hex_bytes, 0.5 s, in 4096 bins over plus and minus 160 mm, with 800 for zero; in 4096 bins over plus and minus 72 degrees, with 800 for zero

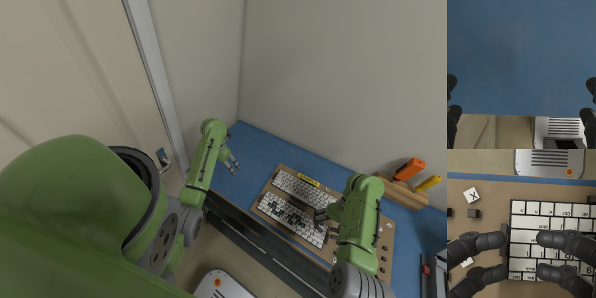R 403 734 206, -18 95 -27, -85 -1 52, 27, tips 18 -21 131, 18 21 131, -18 22 131, -18 -22 131. L -6 657 485, 12 98 17, 81 0 -58, 126, tips 18 74 147, 18 -74 147, -18 -74 147, -18 74 147. Base. Camera 791, 0 76 66, 100 0 0

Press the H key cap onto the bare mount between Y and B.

7BC4928D981583F7D5C9E8008008008008008008008008008008008007FF8047FD800800800000800800800800800800800800800800800800800800800
